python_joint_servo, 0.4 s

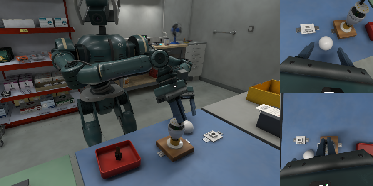R joints 86 3 -75 64 -125 81 49, 634 36 140, 52 9 -85, 17 -98 1, 9. L joints 53 55 -60 118 -134 60 37, 524 171 62, 65 -31 -70, -42 -91 0, 78. Torso joints 361. Base. Camera 964 -322 431, -79 47 -39, 52 86 0
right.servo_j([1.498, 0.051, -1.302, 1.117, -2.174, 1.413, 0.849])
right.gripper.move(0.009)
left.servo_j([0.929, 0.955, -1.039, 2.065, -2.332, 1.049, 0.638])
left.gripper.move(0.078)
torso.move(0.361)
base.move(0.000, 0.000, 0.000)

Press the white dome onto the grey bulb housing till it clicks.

right.servo_j([1.478, 0.059, -1.313, 1.130, -2.186, 1.398, 0.861])
right.gripper.move(0.006)
left.servo_j([0.913, 0.875, -1.064, 1.955, -2.381, 1.007, 0.613])
left.gripper.move(0.074)
